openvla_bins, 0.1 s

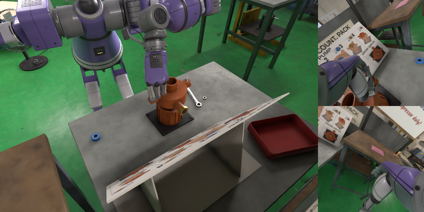R -562 -14 495, 2 70 71, 36 66 -66, 96, tips 15 -12 123, 21 106 124, 4 106 125, -13 107 122. L -18 -28 603, 1 70 72, -10 -71 70, 2, tips 18 -34 105, 19 -58 108, 7 -44 69, -10 -40 61. Base. Camera 550, -2 -70 -71

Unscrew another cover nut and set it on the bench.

128 128 128 128 128 128 255 128 128 128 128 128 128 128 128 128 128 128 128 128 127 128 127 97 96 0 128 127 128 128 128 128 128 128 127 128 128 128 128 128 128
